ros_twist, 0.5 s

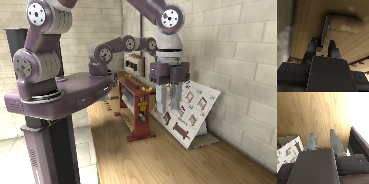R 481 -155 313, 2 0 -100, -72 -70 -1, 34. L 277 651 40, -27 19 -94, -57 -82 0, 30. Base. Camera 555 -605 499, -32 90 -30, 94 34 -1

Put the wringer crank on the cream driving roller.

right_twist: {linear: {x: 0.000, y: 0.000, z: 0.000}, angular: {x: 0.00, y: 0.00, z: 0.00}}
right_gripper: {position: 0.034}
left_twist: {linear: {x: -0.006, y: 0.003, z: -0.036}, angular: {x: 0.00, y: 0.00, z: 0.01}}
left_gripper: {position: 0.030}
cmd_vel: {linear: {x: 0.000, y: 0.000}, angular: {z: 0.000}}
